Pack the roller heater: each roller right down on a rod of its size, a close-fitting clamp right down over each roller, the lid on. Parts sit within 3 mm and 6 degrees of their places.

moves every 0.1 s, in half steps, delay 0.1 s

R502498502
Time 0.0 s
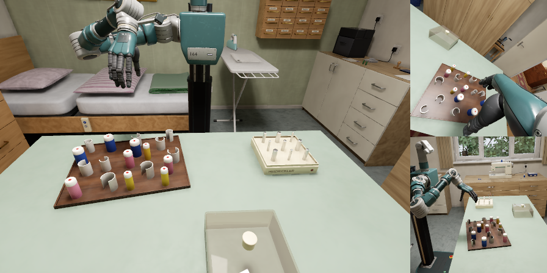C533 R439553423500600501495501400096t515488623i521606624m504606625r487607622l472604602e375538486

R504494502
R504480502e498482504
R504464502e498466504
R502450502e500456502
R502450502e500456502
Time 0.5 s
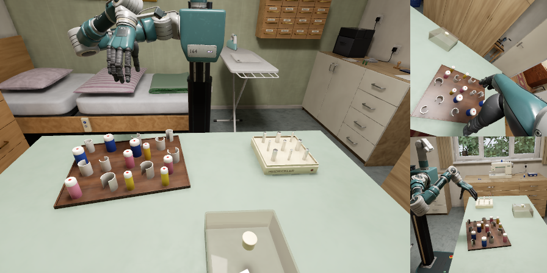C533 R439548423500600501495501400096t515488623i521606624m504606625r487607622l472604602e375535485

R502454500e498456504
R504458502e498460504
R504460502e498462504
R504464502e497462506
R502472502e497464512
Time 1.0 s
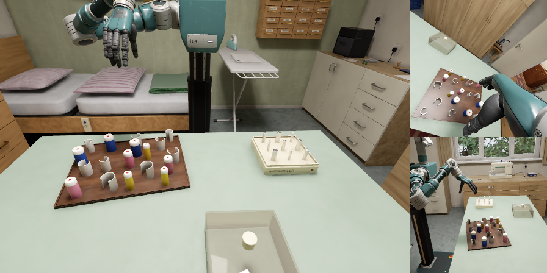C533 R439536423500600501496501400096t515488623i521606624m504606625r487607622l472604602e376524485

Re497480510
hold
hold
hold
hold
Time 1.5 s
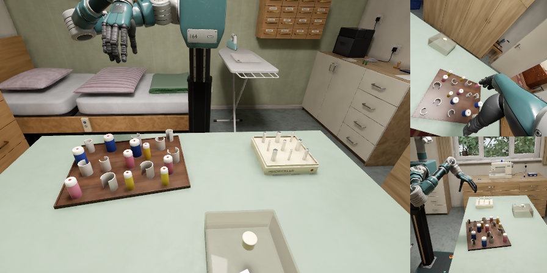C533 R439534423500600501495501400096t515488623i521606624m504606625r487607622l472604602e375519486

B500500501
B499499505
B499497512
B498494521
B497492529
B496490536
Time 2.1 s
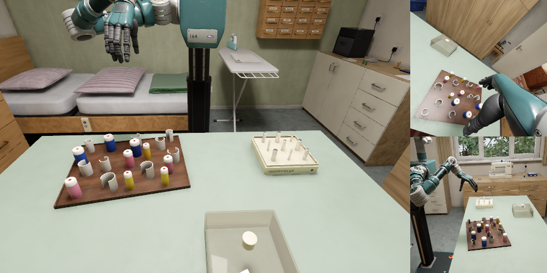C533 R441534422500600501499501400096t515488623i521606624m504606625r487607622l472604602e376519482

B496489543
B496487550
B495485556
B494483562
B494482567
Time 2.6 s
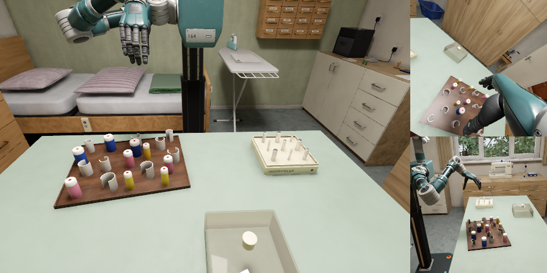C533 R454534417500600501515501401096t515488623i521606624m504606625r487607622l472604602e380519466

B494481572
B493480577
B493479580
B493478583
B493477584
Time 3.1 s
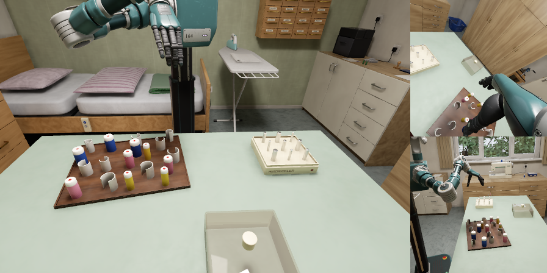C533 R477534414499600501541501409096t515488623i521606624m504606625r487607622l472604602e392519442

B492477586
B492477586
B493477587
B493477586
R502500502 B493477584
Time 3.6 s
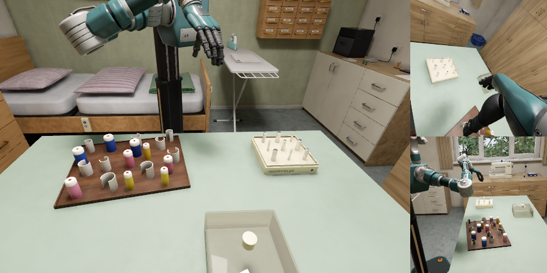C533 R503534418499600501567501426096t515488623i521606624m504606625r487607622l472604602e414519418

B493478581
B493479578
B493480574
B494482570
B494483564
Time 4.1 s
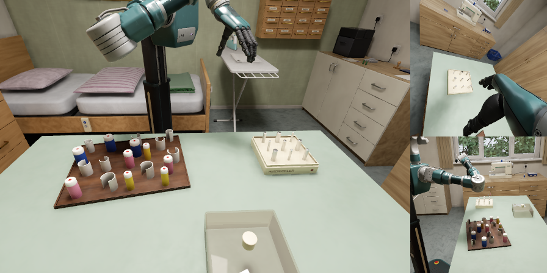C533 R525534429499600500586501448096t515488623i521606624m504606625r487607622l472604602e440519404

B495485559
B495486553
B496488546
B496489539
B497491532
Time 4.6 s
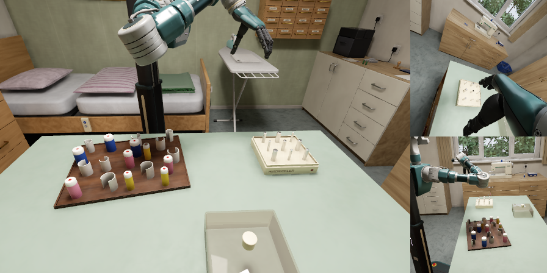C533 R538534441499600500595501467096t515488623i521606624m504606625r487607622l472604602e460519398

B497494525
B498496516
B499498508
hold
hold
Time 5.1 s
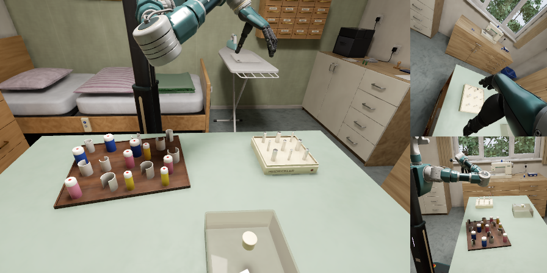C533 R543534446499600500597501475096t515488623i521606624m504606625r487607622l472604602e468519397

hold
hold
Ri501500500r500489501l500498501
Ri502500500m501500500r500458494l502476507
Ri502500500m502500500r502437467l506446496
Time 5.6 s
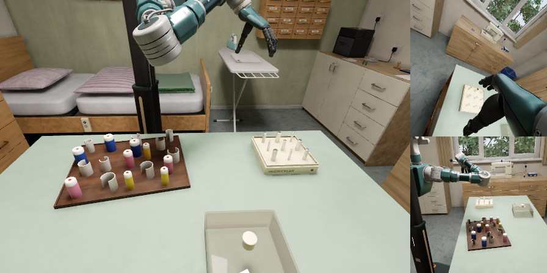C533 R543534446499600500597501475096t515488623i522605624m504606625r487599622l472602603e468519397

Rm502500500r503450448l507439468
Rr502477457l505462455
Rl501489465
Rl500500486
Rr500500498l500501494
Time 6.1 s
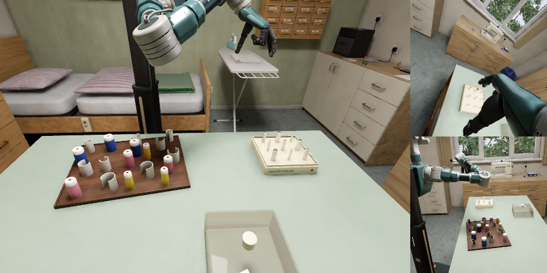C533 R543534446499600500597501475096t515488623i523606624m506606625r490539571l478538564e468519397

Rr500500498e500510502
Rr500500498e507526507
Rr500500498e513538512
Re514542514
R498498500t500502501i500495501m500498500r500501498e514542516
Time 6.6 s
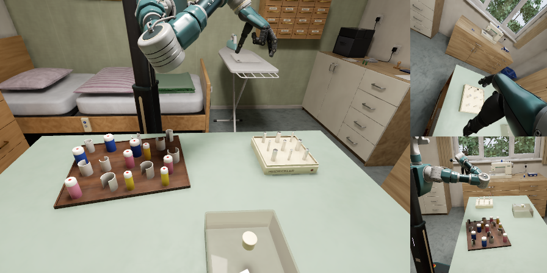C533 R543534446499600500597501475096t515488623i523606624m506606625r490539568l478539560e470524399

R490496483500502500500t500507501i500489501m500492500e491534507
R481496459500504500500t500511501i501486501m500488500e459510493
R470496432498508500500t500513501i501488500m500488500
R464496413498510500500t500512500i500489500m500488500
R461498403500510500500t500512500i500489500m500488500
